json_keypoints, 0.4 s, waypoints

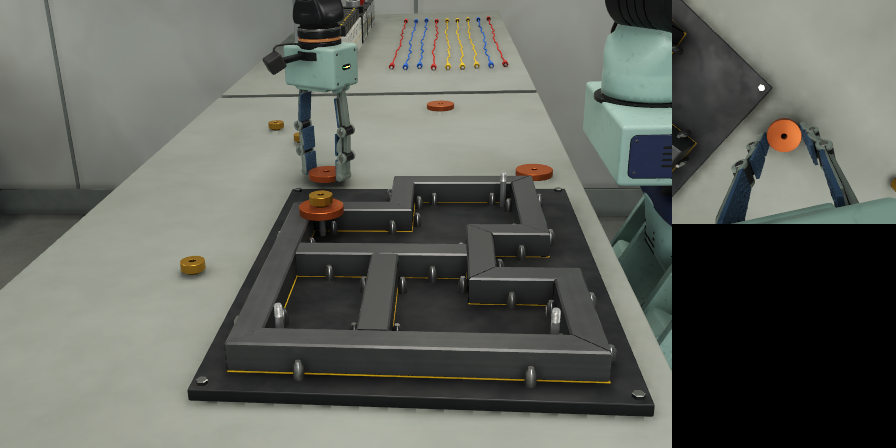R 501 -1 881, 0 0 -100, 85 -52 0, 54. Base. Camera 328 1170 1251, 13 -92 -37, -99 -12 -5
{"arm": {"points": [500.3, -1.6, 1001.3, 468.9, 18.0, 881.3, 532.3, -20.5, 881.3]}, "base": [0.0, 0.0, 0.000]}

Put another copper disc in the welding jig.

{"arm": {"points": [497.8, 59.1, 1071.8, 467.4, 68.4, 951.7, 529.0, 49.4, 951.9]}, "base": [0.0, -0.1, 0.000]}
